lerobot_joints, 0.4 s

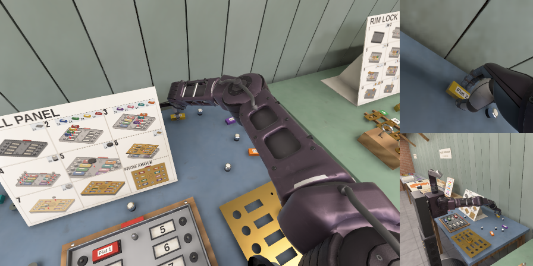R joints 85 17 -122 50 70 -39 67, 687 -149 22, 0 0 -100, 98 -21 0, 27, tips 13 19 104, 20 59 106, 5 59 105, -9 34 55, -18 33 50. Torso joints 695. Base. Camera 124 -30 563, 61 -24 -76, -36 -93 0
{"j1.pos": 85.2, "j2.pos": 17.4, "j3.pos": -121.8, "j4.pos": 50.2, "j5.pos": 69.7, "j6.pos": -39.1, "j7.pos": 67.4, "grip.pos": 33, "thumb_x.pos": 12.8, "thumb_y.pos": 19.4, "thumb_z.pos": 104.2, "index_x.pos": 19.8, "index_y.pos": 58.9, "index_z.pos": 105.5, "middle_x.pos": 5.4, "middle_y.pos": 58.9, "middle_z.pos": 105.4, "ring_x.pos": -8.6, "ring_y.pos": 33.9, "ring_z.pos": 55.2, "little_x.pos": -18.1, "little_y.pos": 32.7, "little_z.pos": 49.8, "t1.pos": 694.7, "forward.pos": 0.0, "left.pos": 0.0, "turn_left.pos": 0.0}

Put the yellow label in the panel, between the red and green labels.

{"j1.pos": 84.4, "j2.pos": 17.0, "j3.pos": -121.6, "j4.pos": 49.2, "j5.pos": 69.5, "j6.pos": -38.6, "j7.pos": 67.3, "grip.pos": 8, "thumb_x.pos": 12.8, "thumb_y.pos": 19.8, "thumb_z.pos": 104.3, "index_x.pos": 19.9, "index_y.pos": 54.6, "index_z.pos": 105.7, "middle_x.pos": 5.4, "middle_y.pos": 50.1, "middle_z.pos": 105.5, "ring_x.pos": -8.6, "ring_y.pos": 33.9, "ring_z.pos": 54.5, "little_x.pos": -17.2, "little_y.pos": 32.6, "little_z.pos": 49.6, "t1.pos": 694.7, "forward.pos": 0.0, "left.pos": 0.1, "turn_left.pos": 0.0}
